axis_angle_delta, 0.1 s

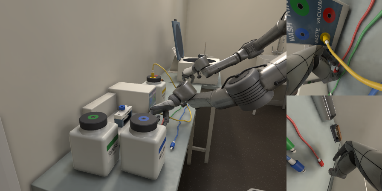R 587 -592 69, -11 -63 -77, 99 -17 0, 17, tips 15 28 134, 16 74 135, 7 47 80, -11 44 71. L 687 126 14, 3 65 -76, -100 5 1, 15, tips 15 -28 134, 16 -71 135, 7 -47 80, -11 -44 71. Base. Camera 530 874 452, 26 -91 -33, -96 -28 0

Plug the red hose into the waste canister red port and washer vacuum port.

right position: 0.1 0.0 0.0; thumb: -0.1 -0.1 0.0; index: 0.0 0.0 0.0; middle: 0.0 0.0 0.0; ring: 0.0 -0.1 0.0
left position: -0.1 0.0 -0.5; rotation: -0.67 -0.72 0.15 0.5; gripper: 1.2; thumb: 0.0 -0.2 0.0; middle: 0.0 0.0 0.0; ring: 0.0 0.0 -0.1
base: 0.0 0.0 0.0
